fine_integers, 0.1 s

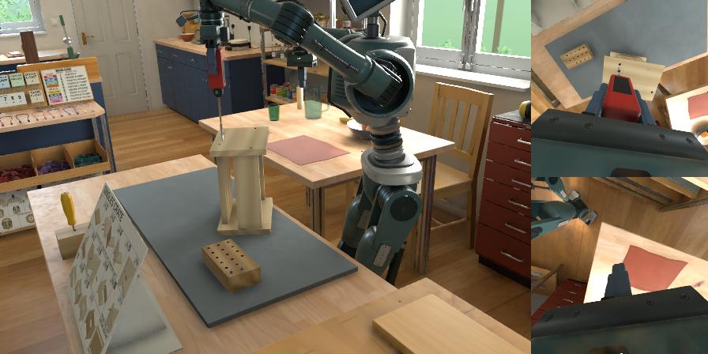R 222 -436 350, 0 0 -100, 88 -47 -1, 0. L 500 131 518, 3 0 -100, -10 -99 0, 42. Base. Camera 328 1536 737, 3 -93 -37, -100 -1 -5
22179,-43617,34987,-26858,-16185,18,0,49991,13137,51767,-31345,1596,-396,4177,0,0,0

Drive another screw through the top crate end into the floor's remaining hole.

22151,-43633,34989,-26859,-16183,10,0,50190,13114,51667,-31348,1598,-397,3191,0,0,-3
